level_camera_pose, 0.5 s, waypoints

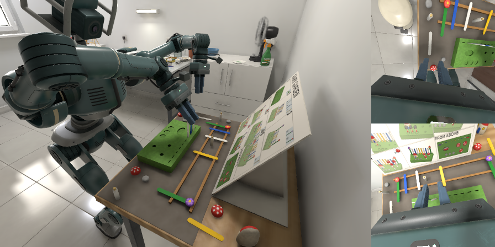R 28 311 516, 58 76 -29, -44 0 -90, 23. L 64 301 757, -1 96 -27, -54 -24 -81, 24. Base. Camera 432, 0 54 84, 100 0 0
R507578379558576471456500410023 L516575439499596473446476419024 B500500500

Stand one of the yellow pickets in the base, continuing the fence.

R518587367504600498458500409023
